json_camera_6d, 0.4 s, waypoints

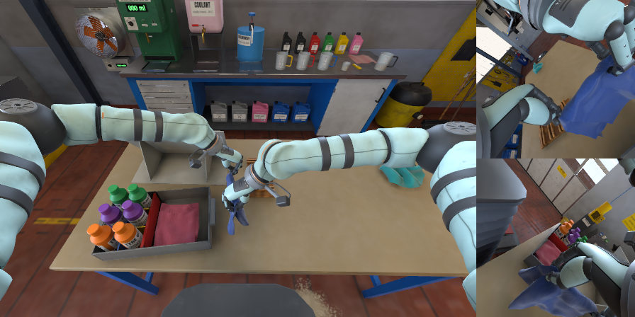R -6 138 508, 0 69 72, -100 6 -6, 0, tips 14 34 104, 18 48 105, 2 46 105. L -18 47 592, -1 69 72, -100 6 -7, 0, tips 11 -51 98, 17 -35 103, 4 -34 99. Base. Head 0 45. Camera 1504, 0 -69 -72
{"right": {"position": [-0.006, 0.138, 0.508], "rotation": [0.088, 0.718, -0.690, -0.996, 0.064, -0.061], "gripper": 0.000, "thumb": [0.014, 0.034, 0.104], "index": [0.018, 0.048, 0.105], "middle": [0.002, 0.046, 0.105]}, "left": {"position": [-0.018, 0.047, 0.592], "rotation": [0.090, 0.722, -0.686, -0.996, 0.062, -0.066], "gripper": 0.000, "thumb": [0.011, -0.051, 0.098], "index": [0.017, -0.035, 0.103], "middle": [0.004, -0.034, 0.099]}, "base": [0.000, 0.000, 0.000], "head": [0.002, 0.785]}

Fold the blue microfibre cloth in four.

{"right": {"position": [-0.004, 0.137, 0.508], "rotation": [0.088, 0.718, -0.690, -0.996, 0.063, -0.062], "gripper": 0.000, "thumb": [0.018, 0.068, 0.083], "index": [0.016, 0.026, 0.093], "middle": [0.004, 0.036, 0.099]}, "left": {"position": [-0.017, 0.047, 0.592], "rotation": [0.090, 0.725, -0.683, -0.996, 0.056, -0.072], "gripper": 0.000, "thumb": [0.017, -0.069, 0.085], "index": [0.015, -0.019, 0.092], "middle": [0.005, -0.033, 0.099]}, "base": [0.000, -0.050, -0.001], "head": [0.001, 0.785]}
